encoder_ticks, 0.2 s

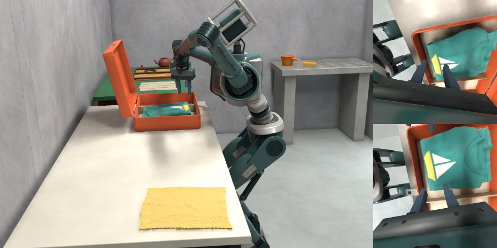R joints 106 46 -80 128 -64 83 -10, 309 -88 177, -3 29 -96, 100 8 0, 40. L joints 148 28 -123 124 -39 60 137, 300 61 177, -5 -16 -99, 92 -38 1, 41. Torso joints 256. Base. Camera 372 2171 688, -3 -95 -31, -100 5 -3
3253,2576,1141,3504,1315,2994,1936,40,3731,2362,653,3460,1601,2729,3602,41,256,0,0,2048

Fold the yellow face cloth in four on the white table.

3260,2580,1128,3487,1306,3006,1984,45,3717,2379,651,3448,1583,2753,3547,44,255,0,0,2048
